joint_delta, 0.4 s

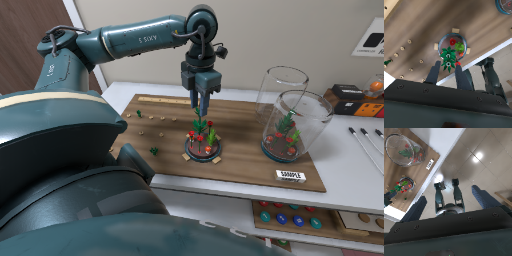R joints 154 13 -126 72 -28 100 -136, 408 -85 1274, 0 0 -100, 0 -100 0, 110. L joints 97 76 -83 121 -82 101 36, 364 327 1004, 0 0 -100, -18 -98 0, 36. Torso joints 364. Base. Head 47 44. Camera 85 60 1296, 49 52 -70, 73 -69 0

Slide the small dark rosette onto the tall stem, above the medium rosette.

L495501498502495495500499 B500500500
